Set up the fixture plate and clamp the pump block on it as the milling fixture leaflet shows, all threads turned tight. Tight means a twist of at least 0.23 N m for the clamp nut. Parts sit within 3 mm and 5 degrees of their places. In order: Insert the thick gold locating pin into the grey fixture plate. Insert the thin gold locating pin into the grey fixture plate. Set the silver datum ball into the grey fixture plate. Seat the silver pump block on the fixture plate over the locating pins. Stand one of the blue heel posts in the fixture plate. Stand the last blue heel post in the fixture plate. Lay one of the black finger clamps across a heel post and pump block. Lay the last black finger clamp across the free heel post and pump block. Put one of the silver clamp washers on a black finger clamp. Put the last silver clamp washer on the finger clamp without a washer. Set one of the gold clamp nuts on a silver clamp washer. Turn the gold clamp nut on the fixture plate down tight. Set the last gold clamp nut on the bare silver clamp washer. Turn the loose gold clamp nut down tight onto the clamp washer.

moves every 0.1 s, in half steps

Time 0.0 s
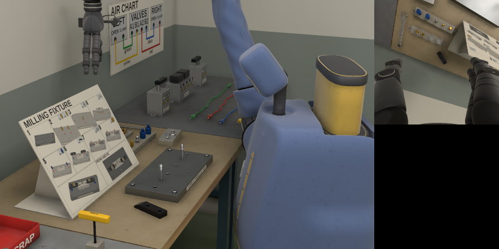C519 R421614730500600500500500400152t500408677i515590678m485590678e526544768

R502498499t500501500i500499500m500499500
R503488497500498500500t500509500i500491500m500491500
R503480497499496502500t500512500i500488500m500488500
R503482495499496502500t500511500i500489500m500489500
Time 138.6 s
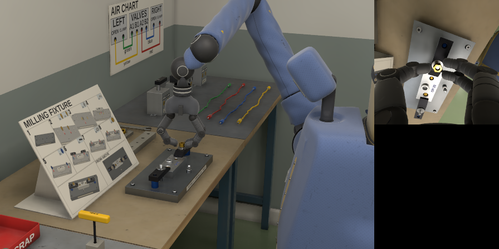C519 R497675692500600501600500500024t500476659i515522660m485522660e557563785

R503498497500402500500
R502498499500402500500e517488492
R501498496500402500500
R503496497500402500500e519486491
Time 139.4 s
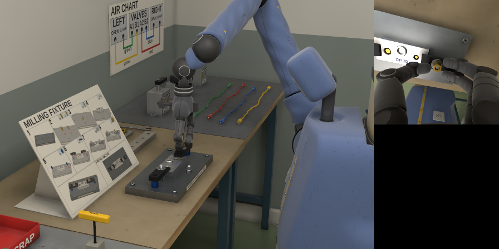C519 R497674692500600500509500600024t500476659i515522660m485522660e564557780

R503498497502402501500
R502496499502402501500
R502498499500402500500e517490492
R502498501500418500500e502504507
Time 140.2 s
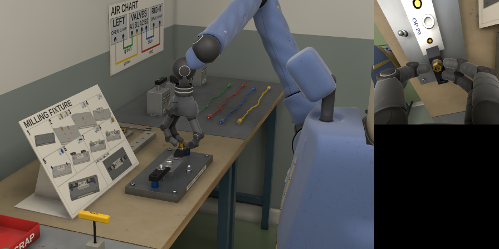C519 R498674693500600500425500566024t500476659i515522660m485522660e565557780

hold
R501498498500496500500t500503500i500497500m500498500
R501500498500492500500t500506500i500495500m500495500
Ri500495500
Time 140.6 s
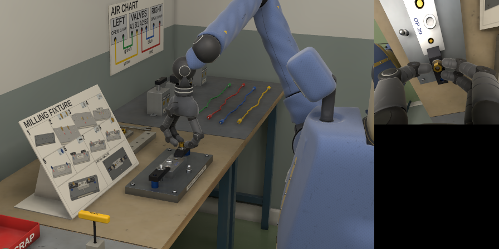C519 R498675692500600500422500563017t500480659i515519660m485520660e565557780

Rt500504500i500495500m500495500
Rt500503500i500495500m500495500
Rt500503500i500495500m500495500
Rt500503500i500495500m500495500
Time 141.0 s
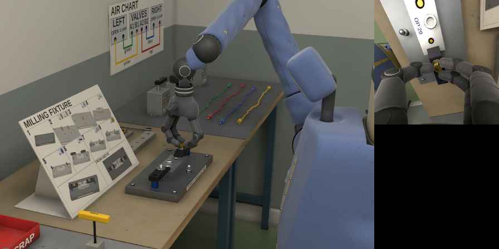C519 R498674692500600500422500563008t500483659i515514660m485514660e565557780

R502498499500508500500t500499500i500495500m500495501
R501498498500542500500i500495499m500495500
R501498498500576500500t500498499i500494499m500501500e484512512
R501498496500594500500t500503498i500499499m500500499
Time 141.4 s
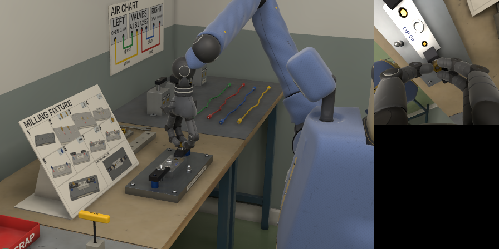C519 R497674692500600500452500588007t500482659i515510661m485511660e563558781

R501498496500598500500t500506497m500499498e482516514
R501500496500600500500t500507497i500498498m500496498
R501498498500600500500e482516514
R501498498500600500500t500505498i500496498m500495498
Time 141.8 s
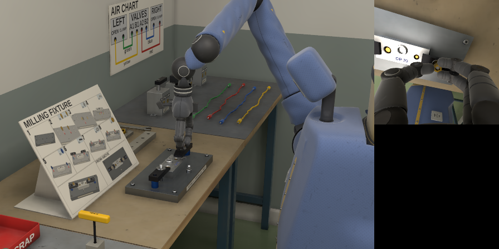C519 R497674692500600500524500597005t500484658i515511660m485512660e559561784

R501498498500600500500e484516514
R501498498500598500500
R501498498500598500500e482516514
R501498498500600500500
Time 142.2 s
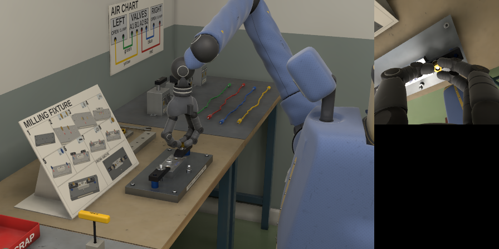C519 R497674692500600500583500555005t500484659i515511660m485511660e555564786

R501498498500598500500e484514512
R501498498500596500500
R501498498500596500500e487514511
R501500498500596500500
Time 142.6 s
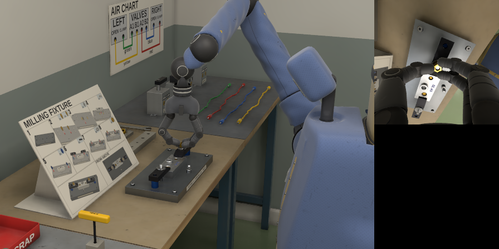C519 R497675693500600500599500486004t500484659i515511660m485511660e552567788

R502500499500594500500
R502498499500594500500e487514509
R503498497502596501500
R503498497502596501500e488514507
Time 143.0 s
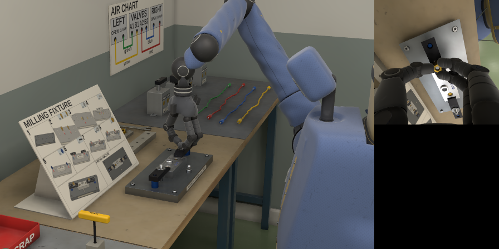C519 R497675693500600501566500424004t500484659i515510660m485511660e549570790

R503500497500596500500
R503498497500594500500e489514509
R503498497500594500500
R503500497500596500500e488512507
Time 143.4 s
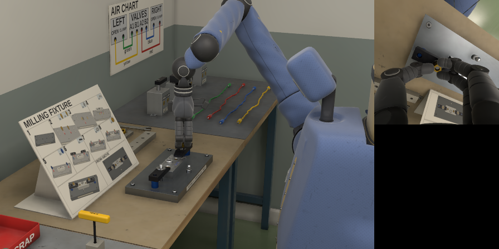C519 R497675693500600500500500400004t500484659i515510660m485511660e547573792

R501500496500596500500
R501498496500594500500e486514507
R501498496500594500500
R501500496500596500500e488514507
